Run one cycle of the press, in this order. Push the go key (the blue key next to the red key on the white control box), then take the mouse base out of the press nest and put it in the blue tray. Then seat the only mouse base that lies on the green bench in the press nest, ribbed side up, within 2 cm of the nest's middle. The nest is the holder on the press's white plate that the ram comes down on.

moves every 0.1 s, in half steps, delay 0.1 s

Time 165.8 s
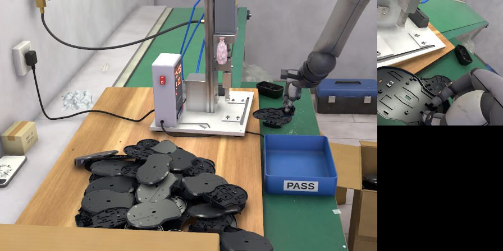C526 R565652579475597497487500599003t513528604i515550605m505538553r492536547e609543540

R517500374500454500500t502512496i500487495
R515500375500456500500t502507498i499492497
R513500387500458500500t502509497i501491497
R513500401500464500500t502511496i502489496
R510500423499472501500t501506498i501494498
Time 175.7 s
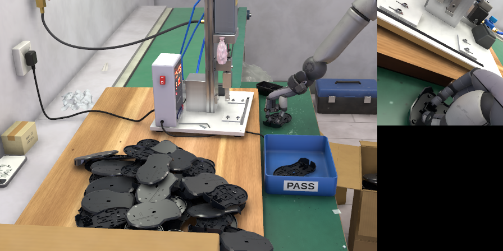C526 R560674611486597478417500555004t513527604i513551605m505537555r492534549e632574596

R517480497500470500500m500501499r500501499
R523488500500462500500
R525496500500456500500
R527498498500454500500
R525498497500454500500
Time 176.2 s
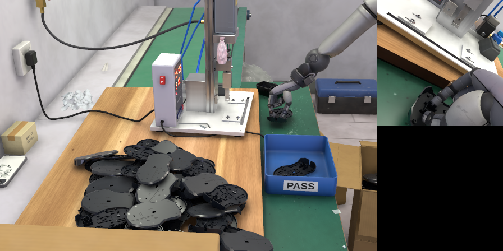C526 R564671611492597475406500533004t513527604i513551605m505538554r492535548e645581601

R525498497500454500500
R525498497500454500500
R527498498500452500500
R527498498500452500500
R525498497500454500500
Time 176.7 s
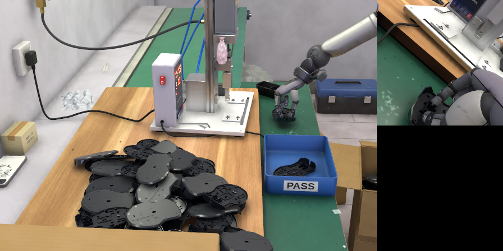C526 R570671610500597474400500498004t513527604i513551605m505538554r492535548e653592603

R527498495500454500500t501506499
R527498495500454500500
R524498495500456500500
R521500495500460500500
R517510497500468500500
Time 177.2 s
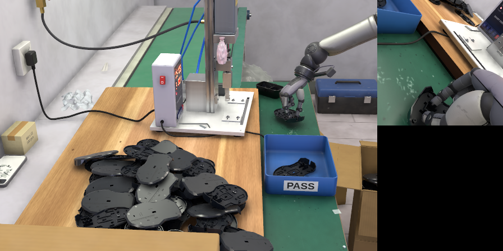C526 R576671610509597476406500465004t513527604i513551605m505538554r492535548e650593603

R514520497500478500500
R507526498500488500500
R503524497
R500514497
R500506497
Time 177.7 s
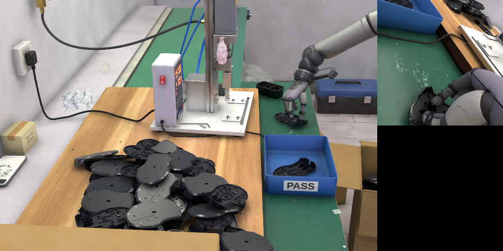C526 R578675610512597477412500453004t513527604i513551605m505538554r492535548e645593603

Rt502507498i501493498r500501499
Rt502508497i501492497m500500499
Rt502510497i501490497
Rt502513496i502488496
Rt501514495i502487495e490494499
Rt501515495i502486495e486488497
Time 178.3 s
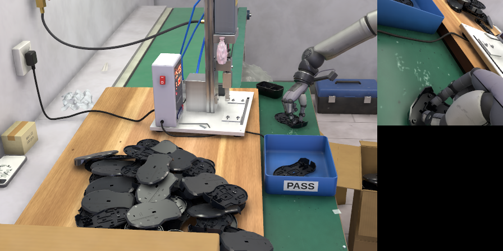C526 R578675610512597477412500453004t514528604i514550605m505538553r492536547e644592603

Re483480495
Rt501513495i502487495e477480495
R501500499501500501500t501506498i501494498
R501500499504500501500t500499500i500501500
Rt500498500i500502500
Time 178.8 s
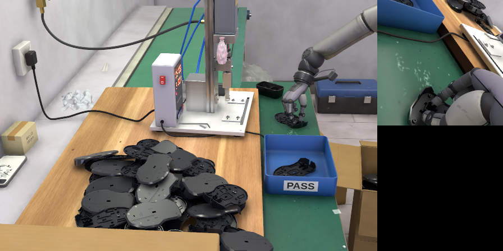C526 R578675610512597477412499453004t514527604i513551605m505538553r492536547e641589602

R501496499t500497500i500503500
R501492499504500501500t500496500i500504500
R501488499506500503500t500489500i500510500m500500502r500499503e513484498
R501476496513500507500t499490501m500499506r500499504
R503466494519500510500i499507501m500498506r500499504
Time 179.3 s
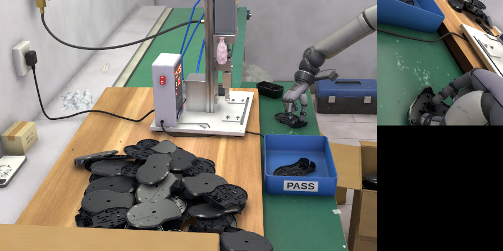C526 R578675610511597480412500453013t514522604i513557605m505538553r492536548e643588602

R503458494523500514500m500499506r500499504
R503456494526500514500m500500504r500499504
R503462494521500512500e521448490
R503470497517502508500m500500502e508454489
R501484499510512504500r500500501e500464489
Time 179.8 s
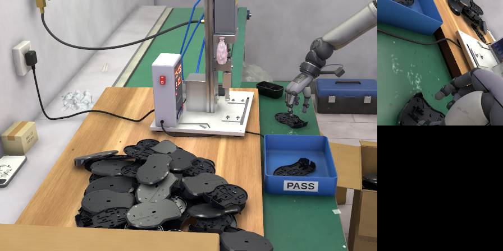C526 R578666610501600497412500453023t513514605i512564606m505536561r492534555e650576600

R499492499504526501500e496464487
R499496499501540501500
R501498499500550500500
R501498499500560500500
R501498499500570500500
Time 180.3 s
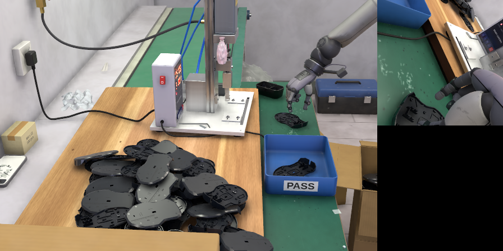C526 R578665610500600500404500472023t513514605i512564606m505536562r492534555e650570598

R499498499500580500500
R499498499500592500500
R500498497500602500500
R501498499501612499500
R501498499501618499500e417468459
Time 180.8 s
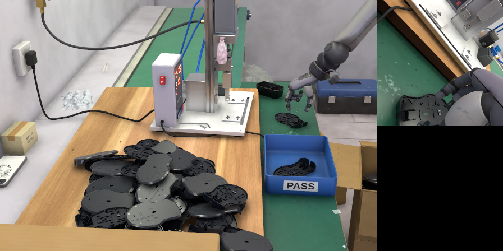C526 R578665610500600499408500540023t513514605i512564606m505536562r492534555e642560592

R500500500501622499500
R501500499500624500500
R501500499500622500500e417502459
R501500496500616500500
R501500496501610499500
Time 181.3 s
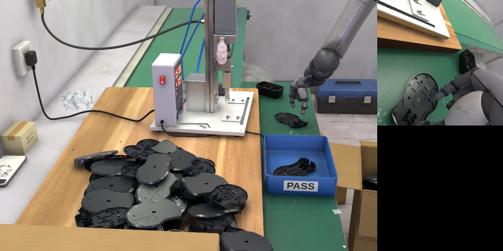C526 R578665610500600500476500597023t513514605i512564606m505536562r492534555e624558583

R501498496500600500500
R501498496500590500500
R500498497500578500500
R501500499500566500500
R500498497500556500500
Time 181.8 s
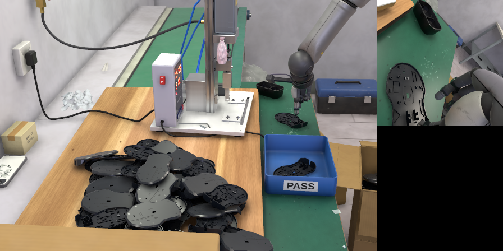C526 R578665610500600500544500590023t513514605i512564606m505536562r492534555e615564581

R501498499500550500500
R503500497503542503500
R504504493507534510500
R507506490513528513500
R508508489516528515500
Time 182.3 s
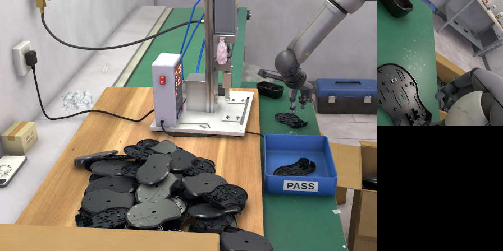C526 R578665610499600502570500571023t513514605i512564606m505536562r492534555e613567581

R508508489519528515500
R507508487519528515500
R506508489519524512500
R506506489516520510500
R504504493510514507500
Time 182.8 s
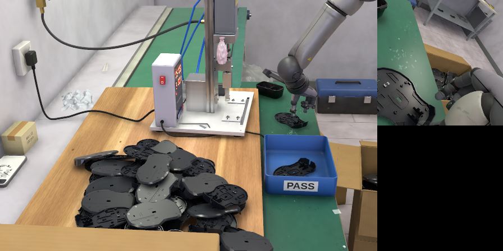C526 R579668608489598518584500554023t513514605i512564606m505536562r492534555e610567578

R503502494507510504500
hold
hold
hold
R500504500
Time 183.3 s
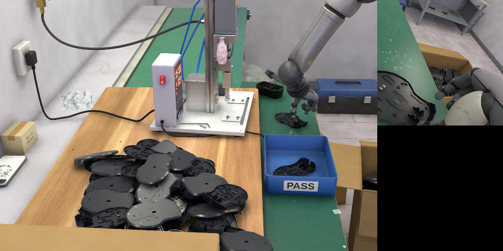C526 R579668607488597522587500549023t513514605i512564606m505536562r492534555e609567577

R499512501
R497524506500502500500
R494532509
R496532507
R497524503
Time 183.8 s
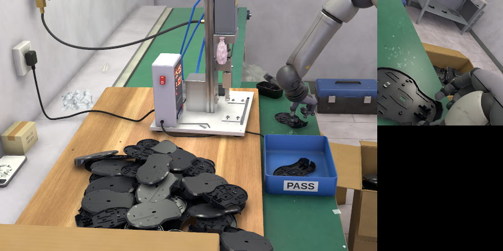C526 R579673609488597523588499548023t513514605i512564606m505536562r492534555e607572578

R500512500
hold
hold
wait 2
Rt500509500i501490500
Rt500513500i501486500
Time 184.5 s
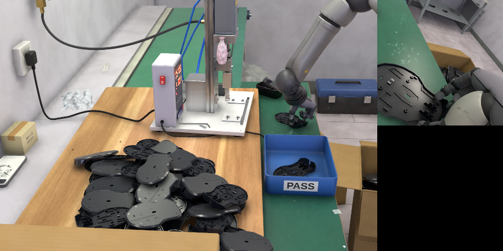C526 R578675609488597522588500548023t513515605i512564606m505536562r492534555e606573578

Rt500513500i501489500
Rt499506499i500493499
Rt499504499
Rt500506498i501491498m500500499
Rt501513496i502486495m500500497r500500497
Rt501514495i503485494
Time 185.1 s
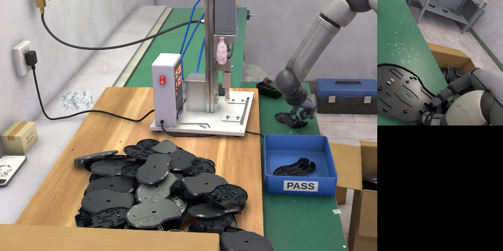C526 R578675609488597522588500548004t513527604i513550606m505536562r492534555e606573578

Rt501509498i502491497m500500497
Rt500507498i501493498m500500497r500500498
R500494497r500500498
R500486497m500500497r500500498
R504468499r500500498
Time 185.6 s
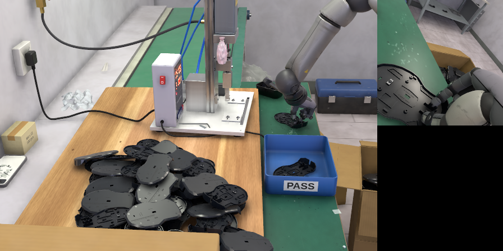C526 R578675609488597522588500548004t513527604i513550606m506536557r492534551e606573578

R510446498
R513424498501496501500t501507498m500500498r500501498
R513408496500488500500
R506416491500478500500
R496444490500468500500
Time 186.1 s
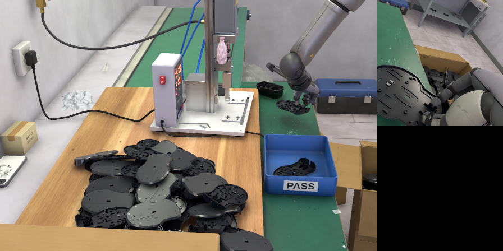C526 R580660608486597522584500554004t513527604i513550606m506537554r492535548e614561578

R484474490500460500500
R479490490501456499500m500501499r499501499
R476496490501454499500
R474496489500454500500
R476496490500454500500
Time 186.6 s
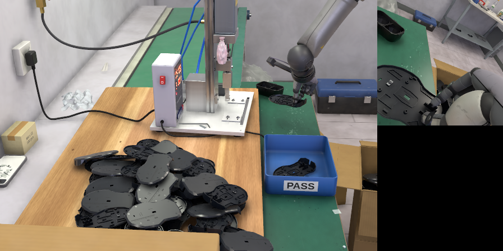C526 R575656606481597516563500578004t513527604i513550606m506537553r491536547e617557577

R476496490500454500500
R477496492501454501500e506486491
R479496490500456500500
R479496490500460500500
R482496493500466500500
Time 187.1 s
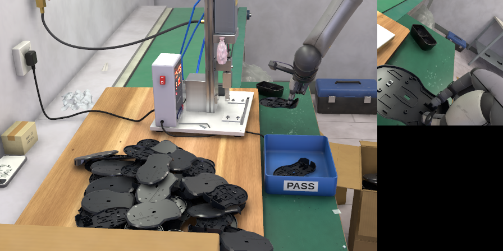C526 R570656605476597509534500594004t513527604i513550606m506538553r491536547e618554575

R486498495500472500500
R490498496500480500500
hold
hold
R500498497501498501500
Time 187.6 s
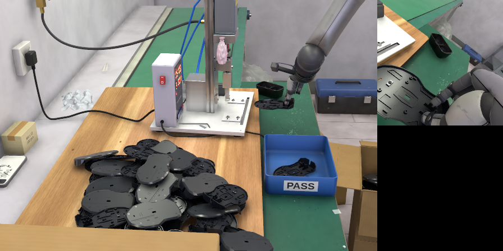C526 R568656604475597505521500598004t513527604i513550606m506538553r491536547e619553576

hold
hold
hold
R494498500499500501500
R483500503
R465504505500500503500
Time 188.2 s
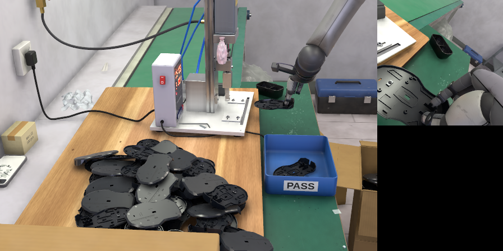C526 R567656604474597505520500598004t513527604i513550606m506538553r491536547e619554576

R446506509501500504500
R428506514503500506500
R415506515
R413504515500500503500t502508498i502491497
R415504515500500503500t502509497i502490496
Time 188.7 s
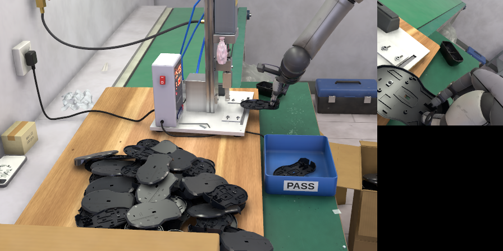C526 R556657607472596506520500598004t513527604i513550606m506538553r491536547e613559575

R432508512t502511497i502488496
R451512508t501513496i502487495
R472514503t501515495i502486495
R486512500t501513496i502487495
R496508501t501508498i501492498m500500499r500500499
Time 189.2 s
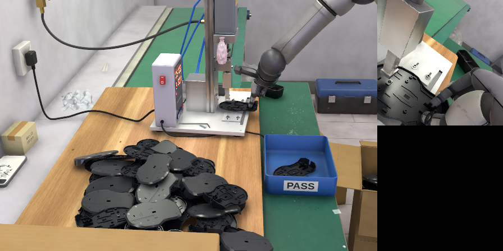C526 R541660609472596506520500598004t513527604i514549605m506537553r491536547e605569574

Rt501507498i501493498
R501500499
Rm500500501r500500501
hold
Rt500505499i500494498
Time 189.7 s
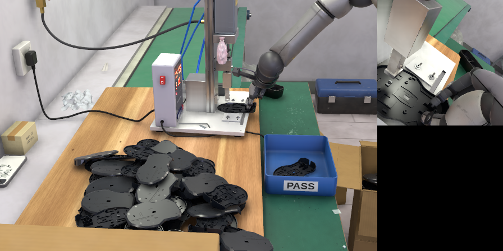C526 R541661610471596506520500598004t514526604i514550606m506537553r491536547e605569574

R500500497500500497500t500502499i500498499m500500499r500500499
R500500497499500496500t500499500i500501500
R500500497499500496500t500498500i500502500
R501498499t500496500i500503500
Rt500495500i500504500
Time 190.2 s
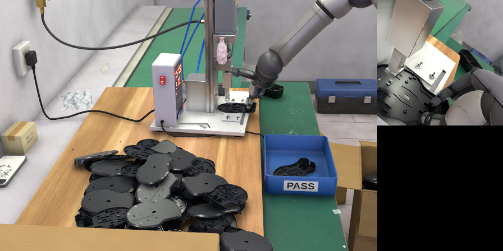C526 R541661609473596505520500598007t514525604i514551606m506537552r491536546e604569574

R501494499t500487500i500515500m500499504r500499504
R501488499t499486500i499516499m500500506r501498506
R504478499t499492500m500500506r501498506
R511462494t499500500i499502500m499500505r500499505
R518448484i500498500m499500504
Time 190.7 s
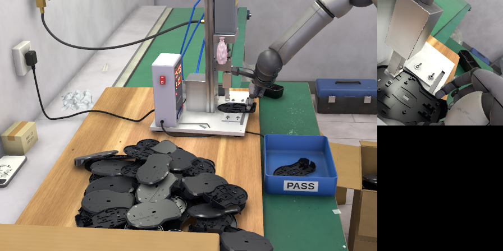C526 R541659609473596505520500598028t513511604i513567605m506537558r492534552e606567574

R533446460m500500503r500500502
R549454436501500499500i500498500
R560464419
R563470413500500497500
R557476421
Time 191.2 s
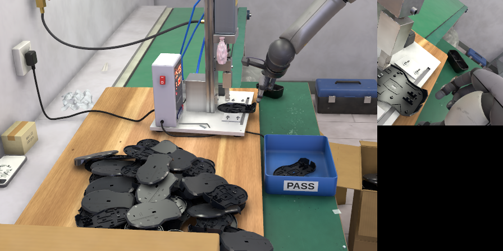C526 R550649599473596506520500598024t512514604i513564605m505537562r492534555e613555571

R547480434
R533486451
R521490467
hold
R504498493
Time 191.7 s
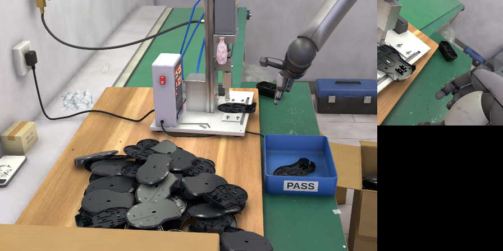C526 R558646587474596505520500598024t512514604i513564605m505537562r492534555e616549568

hold
hold
R501498499
hold
hold
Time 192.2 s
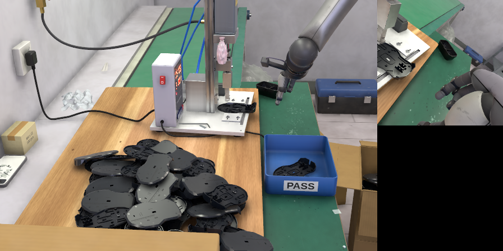C526 R558646587474597505520500598024t512514604i513564605m505537562r492534555e616549568

hold
hold
hold
hold
hold
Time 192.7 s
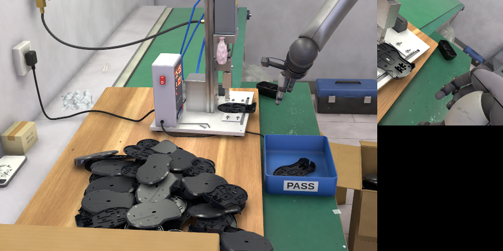C526 R558646587474597505520500598024t512514604i513564605m505537562r492534555e616549568

done
